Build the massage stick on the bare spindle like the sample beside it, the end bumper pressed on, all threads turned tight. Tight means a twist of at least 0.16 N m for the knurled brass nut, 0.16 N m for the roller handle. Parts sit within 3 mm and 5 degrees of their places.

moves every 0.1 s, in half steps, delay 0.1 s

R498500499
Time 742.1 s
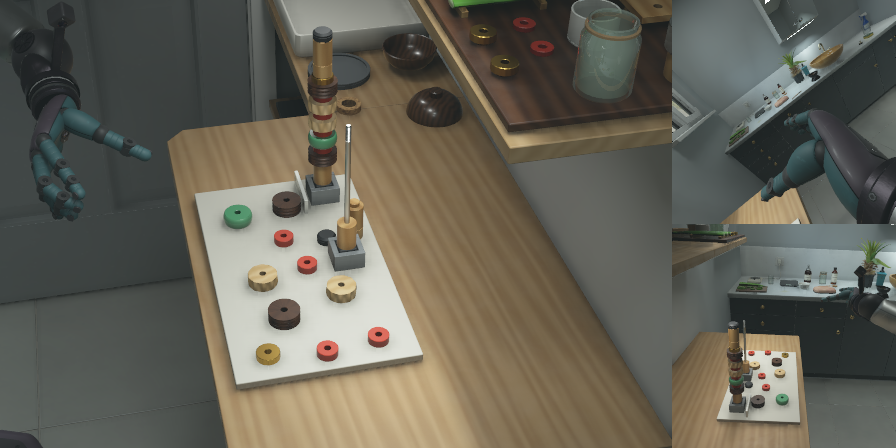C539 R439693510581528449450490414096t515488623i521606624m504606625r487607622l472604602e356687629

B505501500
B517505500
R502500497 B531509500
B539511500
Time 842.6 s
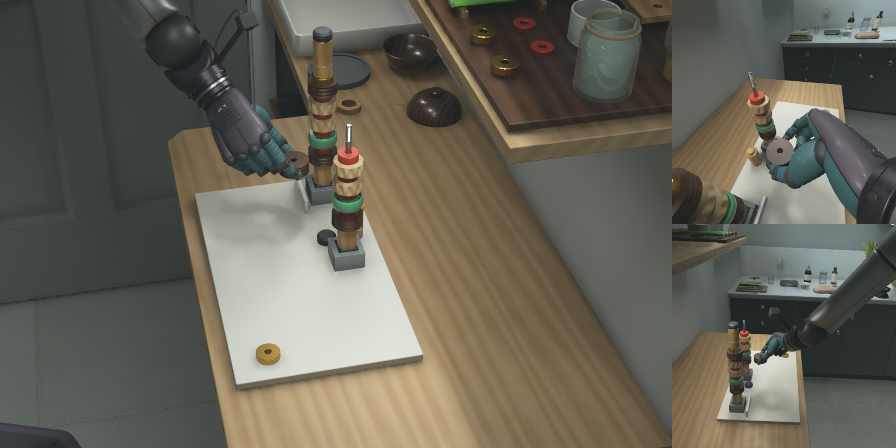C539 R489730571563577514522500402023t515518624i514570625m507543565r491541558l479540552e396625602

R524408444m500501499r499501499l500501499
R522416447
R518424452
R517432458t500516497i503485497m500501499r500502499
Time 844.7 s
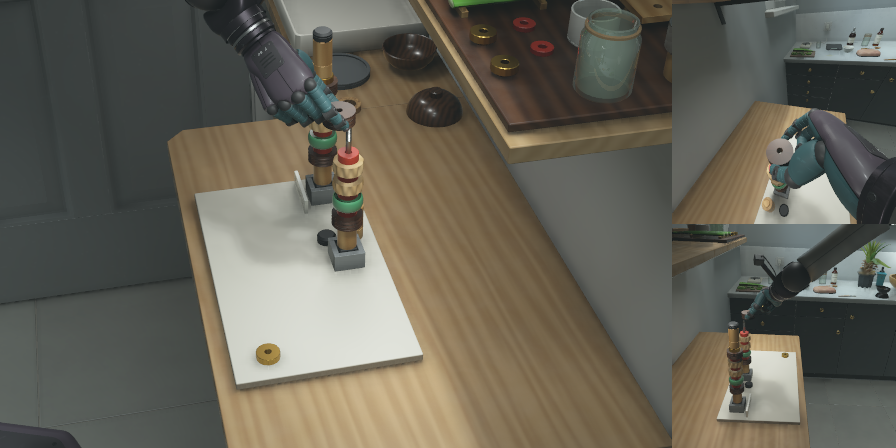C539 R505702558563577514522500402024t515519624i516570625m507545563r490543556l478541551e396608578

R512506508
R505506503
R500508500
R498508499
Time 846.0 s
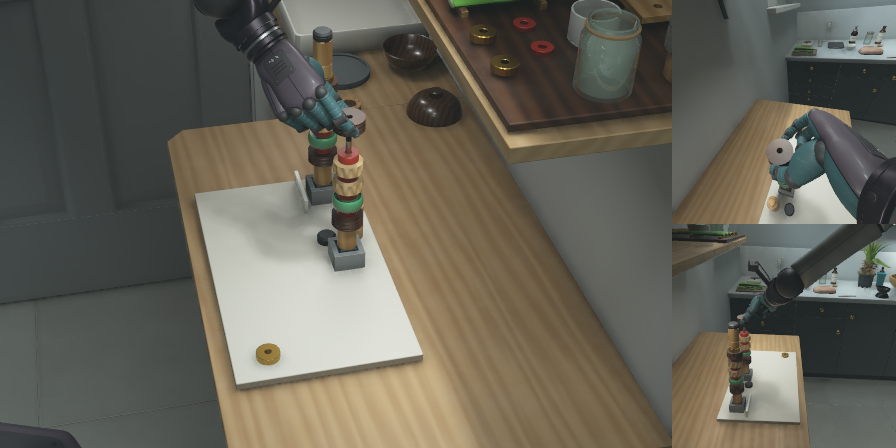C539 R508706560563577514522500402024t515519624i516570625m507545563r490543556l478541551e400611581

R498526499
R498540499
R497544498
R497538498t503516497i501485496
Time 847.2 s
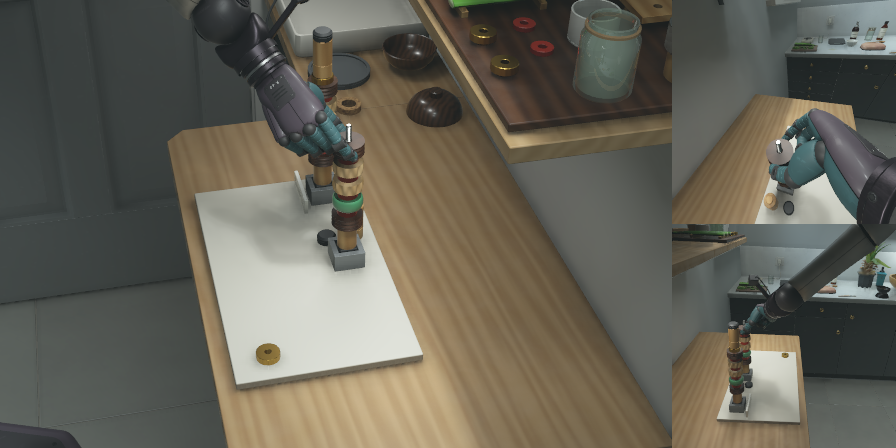C539 R508715560563577514522500402024t516518624i515570625m507545563r490543556l478541551e404617586

Rt501500500i500499500
Rt501498500i500502500
Rt501496500i500504500
Rt500495500i500507500m500499503r500499502l500499501
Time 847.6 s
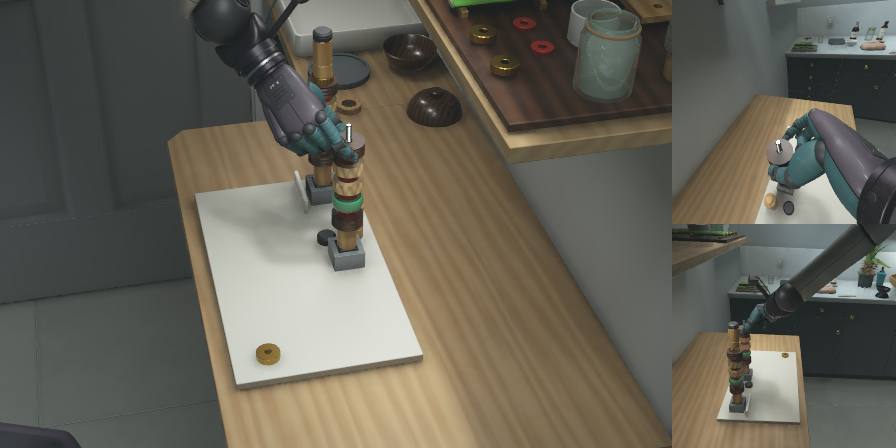C539 R508715560563577514522500402027t516516624i514572625m507545563r490543556l478541551e404617586

Rt499497500m500499507r500497503l500499504
Rt499500500m500498507r500499505l500499503
Rt499502500i501501500m500500506r500499503l501499505
R491498499m500500505r500500502
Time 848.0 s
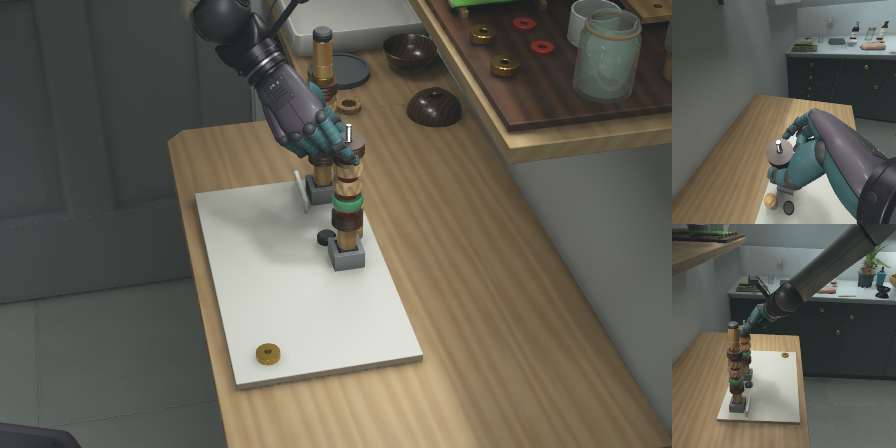C539 R508715560563577514522500402032t516514624i515579625m507543570r490541561l478540555e404617586

R478498497500498500500r500500502l501499504e486496510
R464496500499490504500r500500502l500500502e475486505
R451496505497478512500r500500502l500500502e469472489
R446498512494468520500r500500502e470462470
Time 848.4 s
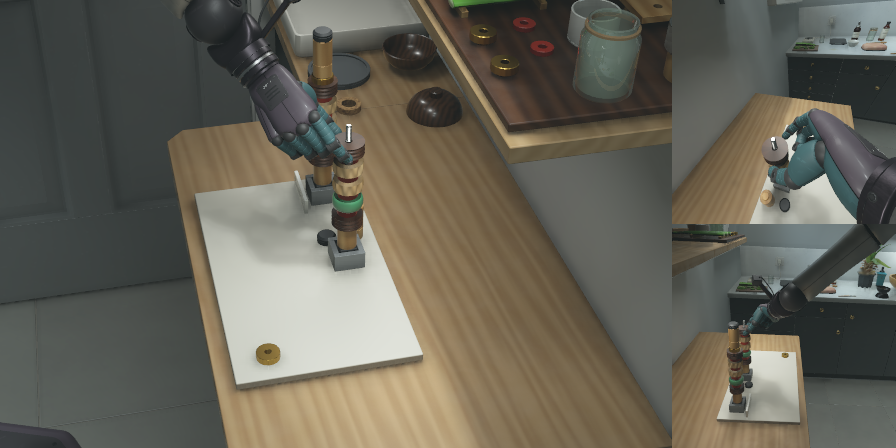C539 R504715560561577516525500403031t515515624i515579625m507543574r490541563l479539559e402616587

R449498518491462523500r500500502
R456500526490460525500r500500502
R463502533489458524500
R471504536487458523500r500499501
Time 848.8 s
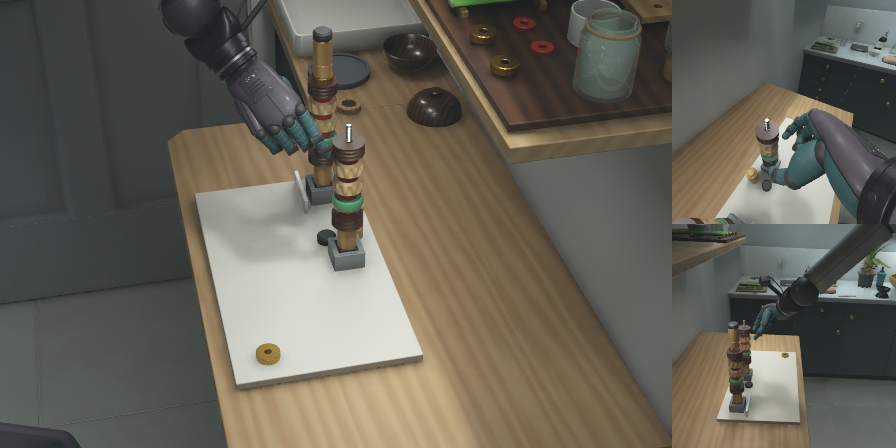C539 R495716564544586524547500412031t515515624i515579625m507543574r490541565l479539560e397608579

R474506538485458521500
R481508538484458520500
R487508540484458520500
R495510540482458519500
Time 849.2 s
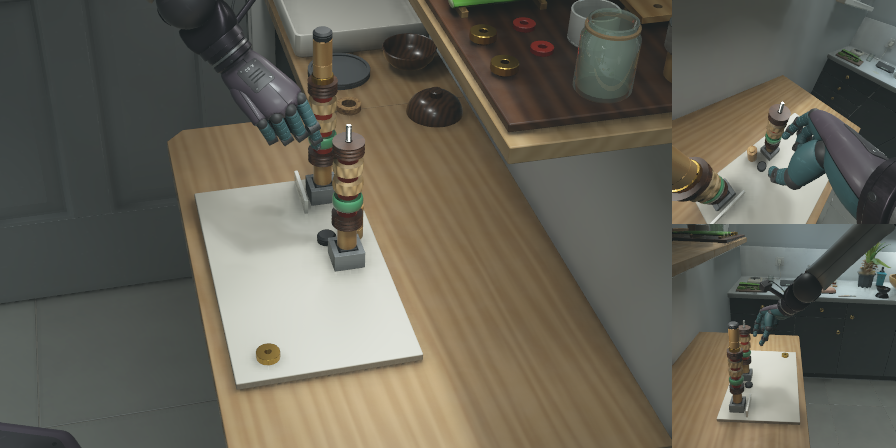C539 R491718571528593524566499425031t515515624i515579625m507543574r490540566l479539560e397606571

R499512540480458518500
R506514538479458517500
R512518535480458515500
R520520531478458514500
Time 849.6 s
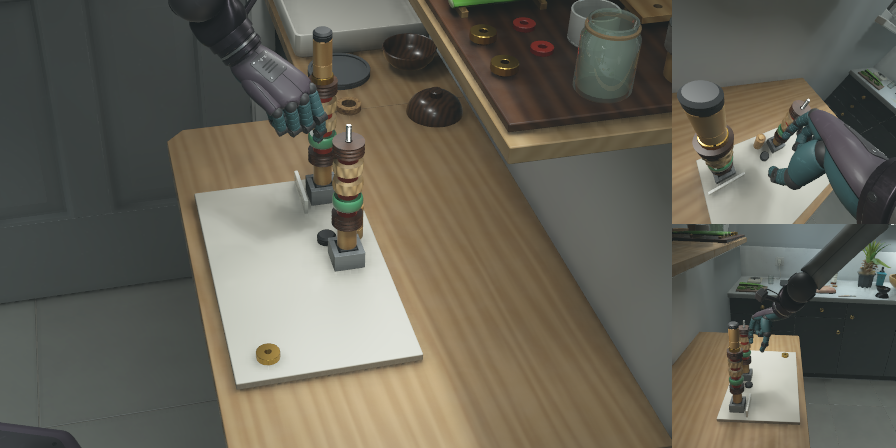C539 R492720577515597519581499441031t515515624i515579625m507543574r490540566l479539560e400606567

R524522526478460514500e540524488
R526522522478460511500e540526491
R528524519476458510500
R531524514476458508500
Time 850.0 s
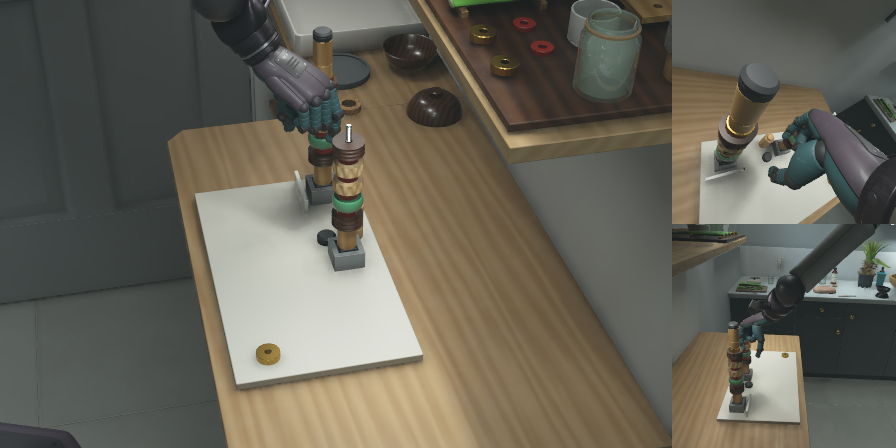C539 R496724581503600507593500464031t515515624i515579625m507543574r490540566l479539560e408611564

R533526508474458506500
R533528505475458505500
R530530501473458504500
R530532499474458502500
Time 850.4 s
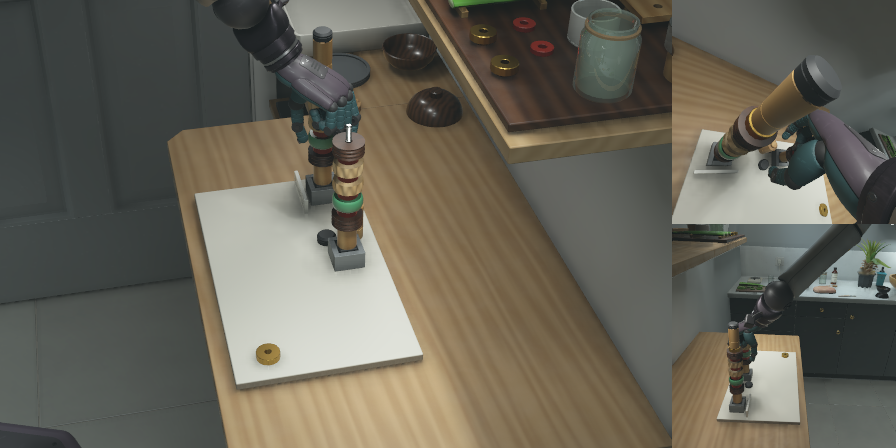C539 R501728582499600494599500484031t515515624i515579625m507543574r490540566l479539560e413614563

R529536496473460501500
R528538495474460499500e530534516
R526542491475458498500e527536524
R522546489476460496500e523534530
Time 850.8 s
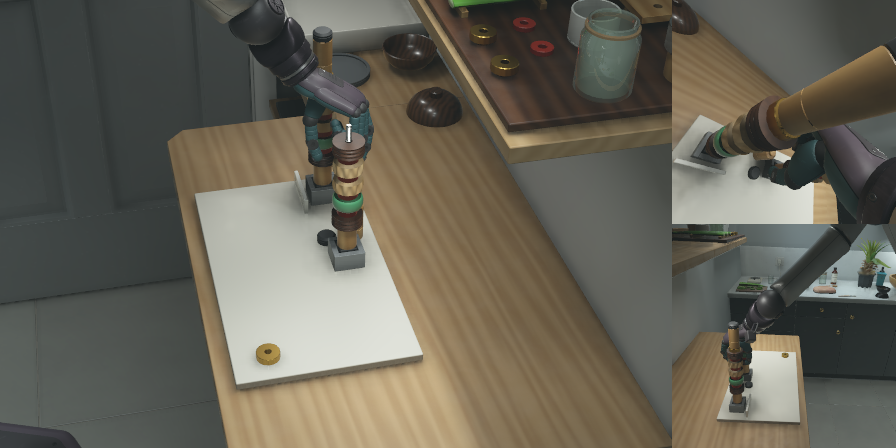C539 R506735581501598478600500508031t515515624i515579625m507543574r490540566l479539560e419620563

R517548485479464495500
R512542486483472496500
R506534487
R502522489
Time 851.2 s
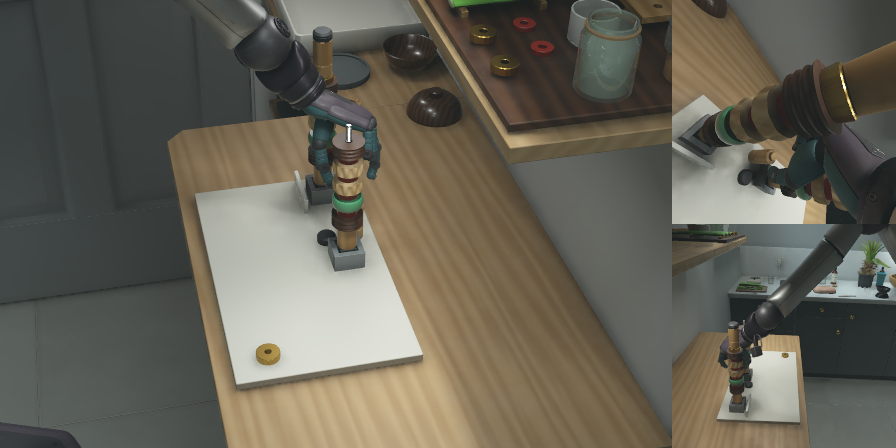C539 R510742579508594468596500527031t515515624i515579625m507543574r490540566l479539560e423625568

hold
R499504497
hold
hold
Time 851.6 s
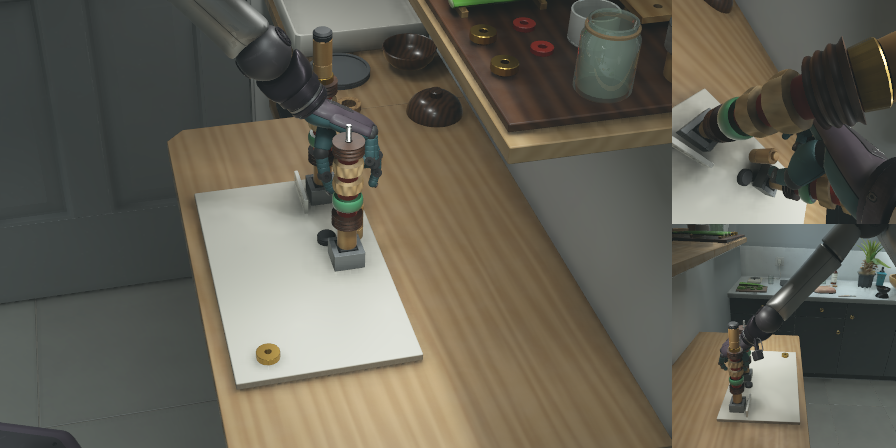C539 R510744578509594467596500529031t515515624i515579625m507543574r490540566l479539560e424627570

hold
R497510493t500505500i500495500
R496520488t500504500i500496500
R496530485t500504500i500496500
R497530486t500505499i500495499
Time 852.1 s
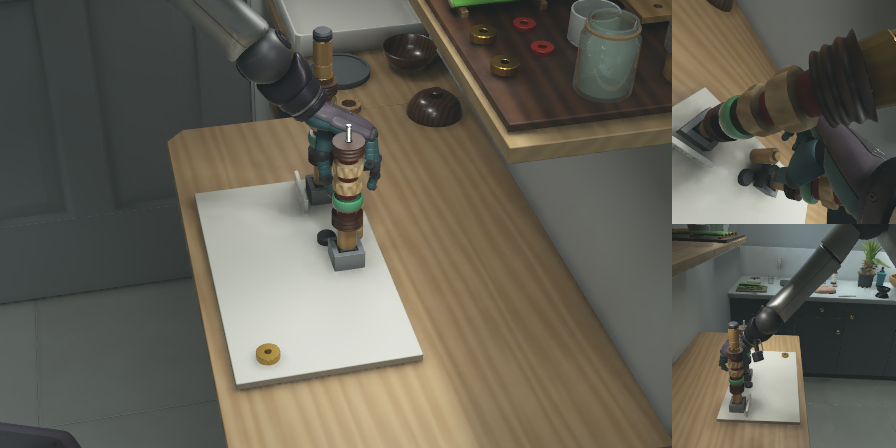C539 R510746577509594467596500529026t515518624i515575625m507543574r490540566l479539560e424628571

R499530487t500499500i500499500
R501528488t499500500
R501524488e509520508
R500518493e511516498
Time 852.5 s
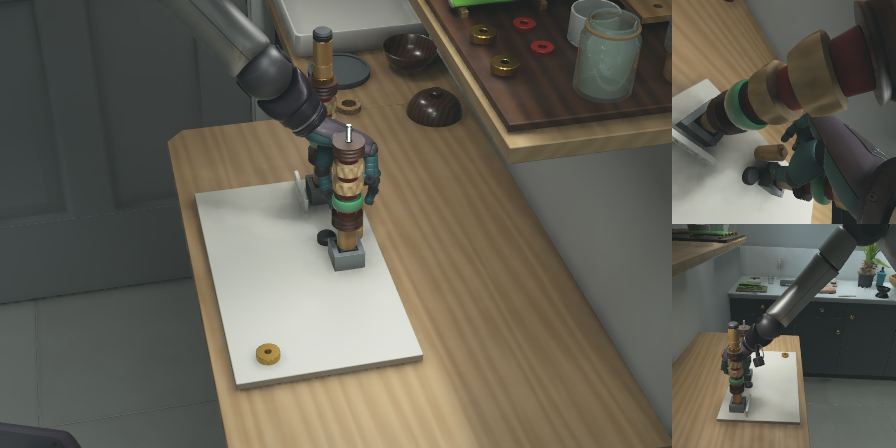C539 R510752575509594467596501528024t515520624i515573625m507543574r490540566l479539560e426633575

Re507508493
hold
R497500498
hold
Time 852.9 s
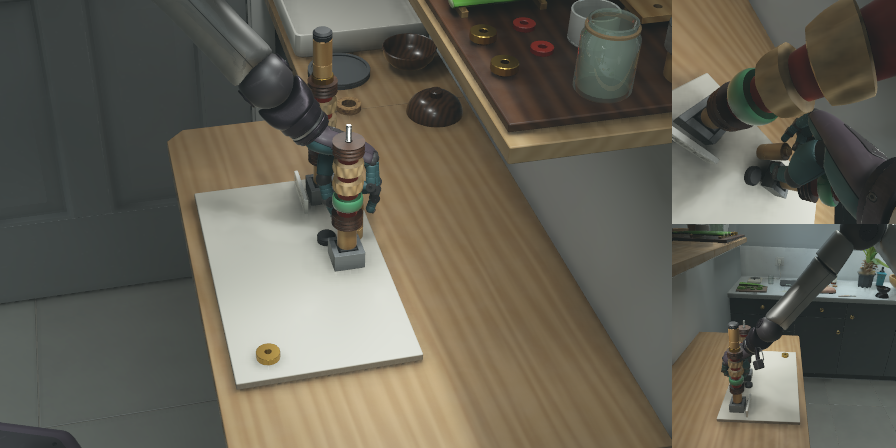C539 R511753575509594467596500528024t515520624i515573625m507543574r490540566l479539560e426634574

hold
hold
Rt500511500i500488500
hold
